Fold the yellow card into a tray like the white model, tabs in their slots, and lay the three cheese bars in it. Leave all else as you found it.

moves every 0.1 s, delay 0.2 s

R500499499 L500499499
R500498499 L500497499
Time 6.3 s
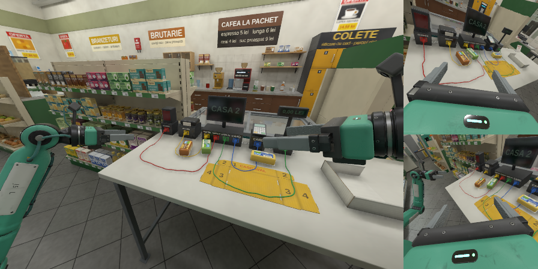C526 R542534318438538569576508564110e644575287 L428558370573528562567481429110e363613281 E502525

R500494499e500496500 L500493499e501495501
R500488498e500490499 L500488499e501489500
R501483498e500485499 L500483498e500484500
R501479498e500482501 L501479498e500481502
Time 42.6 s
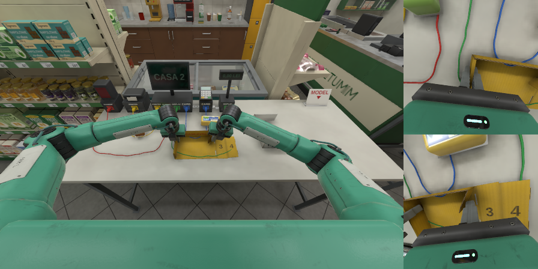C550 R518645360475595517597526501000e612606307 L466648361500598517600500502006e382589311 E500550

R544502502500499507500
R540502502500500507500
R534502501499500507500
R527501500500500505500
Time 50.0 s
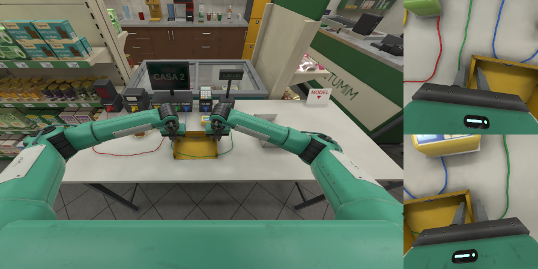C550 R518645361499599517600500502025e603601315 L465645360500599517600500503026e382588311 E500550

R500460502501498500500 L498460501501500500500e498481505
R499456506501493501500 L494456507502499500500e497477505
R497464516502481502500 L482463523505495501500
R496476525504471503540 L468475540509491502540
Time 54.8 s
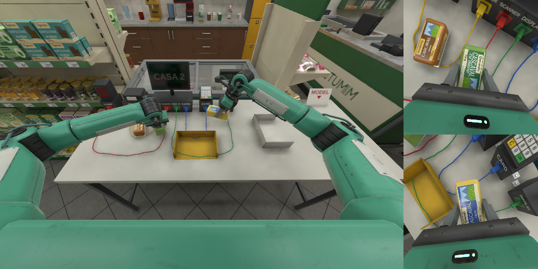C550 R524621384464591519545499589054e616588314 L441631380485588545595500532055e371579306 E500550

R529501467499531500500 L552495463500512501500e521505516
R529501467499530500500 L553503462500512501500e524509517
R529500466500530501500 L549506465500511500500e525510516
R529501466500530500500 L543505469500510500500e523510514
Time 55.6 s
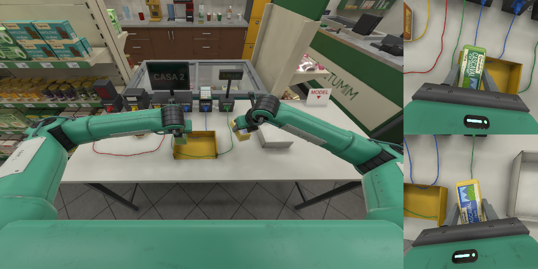C550 R547622358490591540597500524054e634590297 L476626356497588547600501505054e386583316 E500550

R506499491499507500500 L499498499500500500500
L499498499
hold
hold
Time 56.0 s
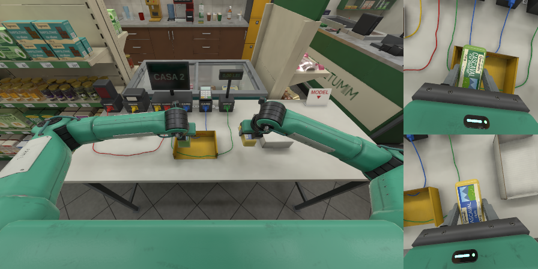C550 R553622352498591541600501502054e637591293 L479626354499588547600500502054e388583318 E500550

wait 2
L499499498
R498499499 L498499498
hold
L499498499
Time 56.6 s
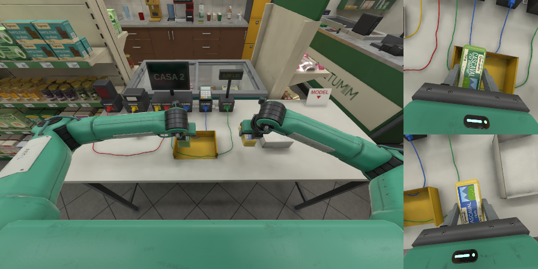C550 R553622352498591541600501503054e637591293 L479626354499588547600500502054e387583317 E500550

hold
hold
L499506499
L499515499
L499522499
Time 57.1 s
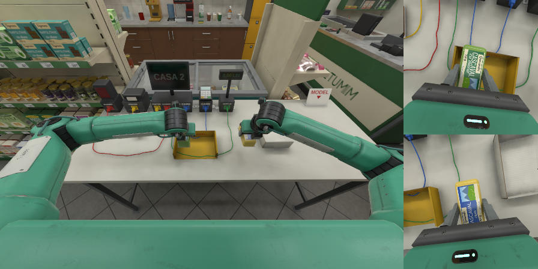C550 R553623352498591541600501503054e636591293 L478626354499588547600500502054e387584317 E500550

L499524498
L499523498
L500520499
L500517499
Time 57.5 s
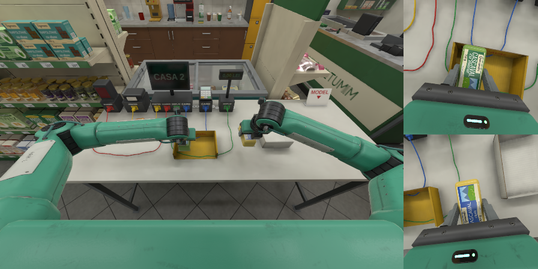C550 R553623352498591540600500503054e636591293 L478635354499588547600500502054e387588315 E500550

L500513499
L499509498
L499504498
L500501499
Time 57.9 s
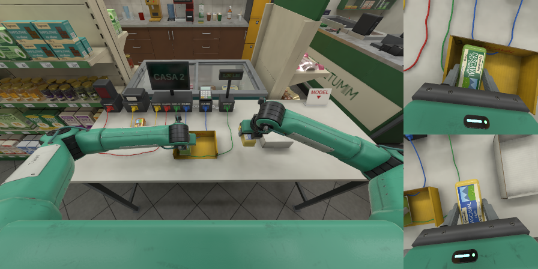C550 R553623352498591540600501503054e636591293 L478644354499588547600500502054e387592314 E500550

L500501499500500500509
hold
hold
hold
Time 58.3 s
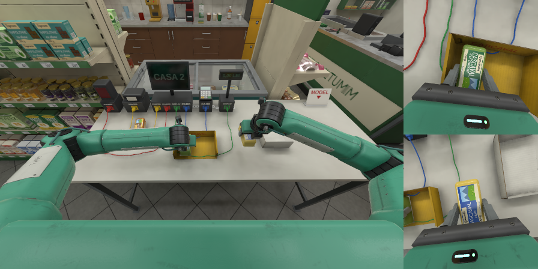C550 R553623352498591541600500503054e636591293 L478645354499588547600500502054e387593314 E500550

L499498499
L499492499
R498498499 L500485499
R488498499 L500478499e500488505
R475498499501500499500 L499472499e499484506
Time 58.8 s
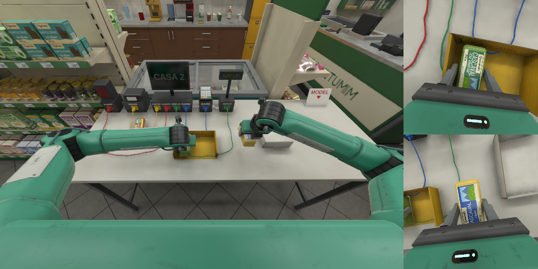C550 R553623352498591540600500503054e636591293 L478644354499588547600500502063e387592314 E500550

R460498501 L496463500e499480506
R448499501 L491457503500499500500
R444498501 L472464512500498500500
R444499501 L453477520500497500532
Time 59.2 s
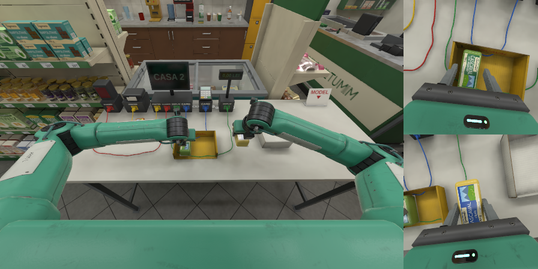C550 R543623352499591541600500503054e628594301 L478632354499588547600500502063e386586316 E500550

R443498501e452493534 L442487524500496500500
R445500500e457483532 L440493526500495500500
R458509501e467484523 L440495526500495500500
R472520500e478499510 L442495526500496500500
